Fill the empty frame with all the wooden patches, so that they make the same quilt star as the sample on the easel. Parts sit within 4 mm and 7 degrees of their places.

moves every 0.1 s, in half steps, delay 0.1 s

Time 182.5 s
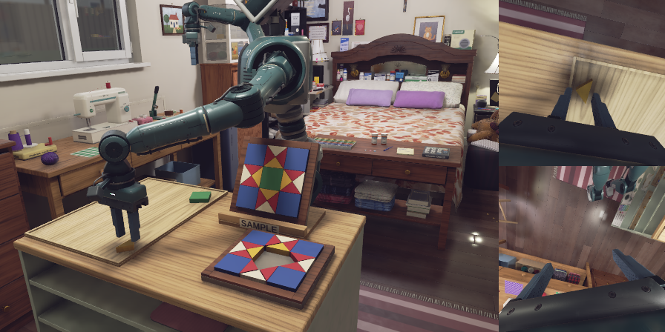C518 R439524684501600500505500400110e500481726 L426608450500600500413500550037e495537475

L502500500
hold
L500502500
L500512500
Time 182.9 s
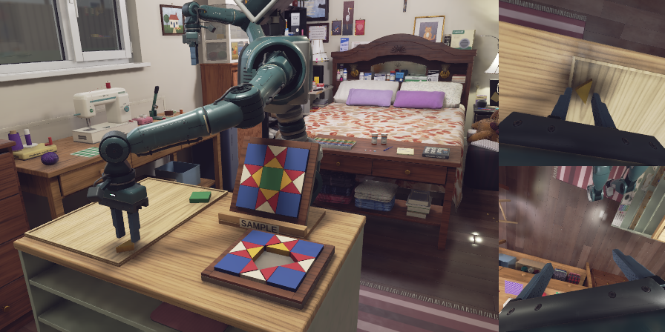C518 R439524685501600500505500400110e500481726 L426608451500600500413500550037e495538475

L500520500
L500518500
L500510500500500502485
L500506500
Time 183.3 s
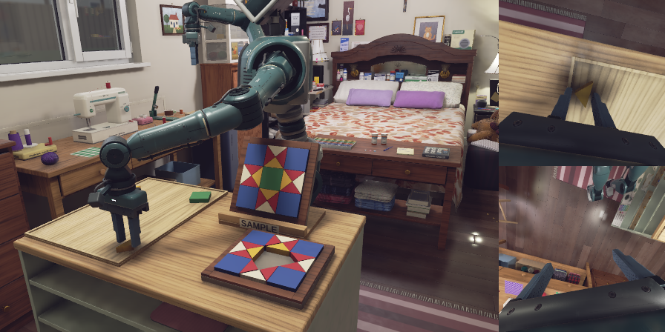C518 R439524684501600500505500400110e500481726 L426611451500600500413500550037e494539475

L500504500500500500500
hold
hold
L500502500500500500494
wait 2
L500482498
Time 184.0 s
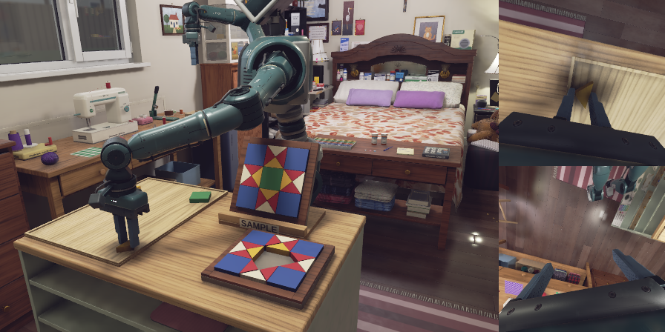C518 R439524685501600500505500400110e500481726 L426612451500600500413500550027e495539475

L504464499
L524448492
L549448488
L579460478
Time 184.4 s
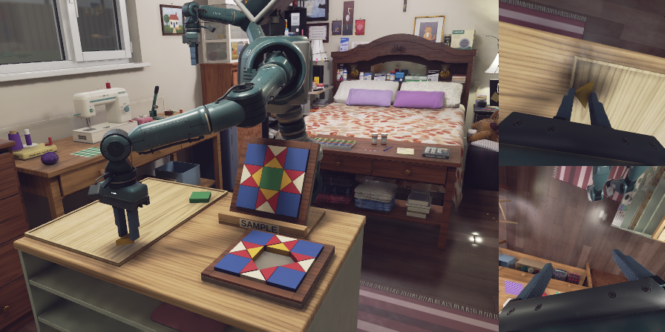C518 R439524685501600500505500400110e500481726 L427606450500600500413500550027e498536474

L598478474500498500500
L606492471
L608498471
L608500471502498498500
